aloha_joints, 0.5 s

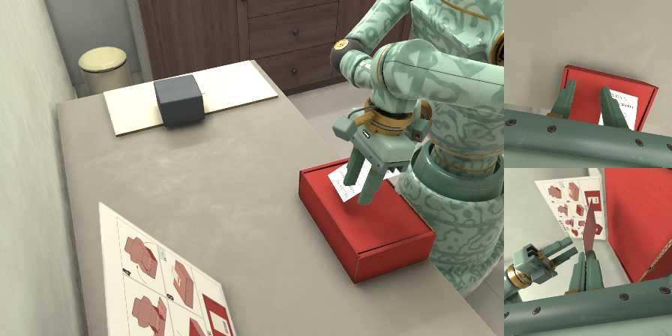R joints 78 -22 -88 90 10 -84 14, 459 313 150, 75 64 -14, -17 -2 -99, 0. L joints 146 67 -118 97 -115 105 2, 554 423 188, 21 3 -98, 14 -99 0, 37. Torso joints 173. Base. Camera 817 917 703, -13 -74 -66, -98 20 -3
[2.556, 1.175, -2.067, 1.695, -2.007, 1.836, 0.030, 0.34, 1.361, -0.380, -1.543, 1.571, 0.173, -1.458, 0.245, 0.00, 0.173, 0.000, 0.000, 0.000]

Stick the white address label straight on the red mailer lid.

[2.425, 1.122, -2.014, 1.858, -2.013, 1.718, 0.311, 0.34, 1.334, -0.291, -1.628, 1.598, 0.077, -1.322, 0.276, 0.00, 0.173, 0.000, 0.000, 0.000]
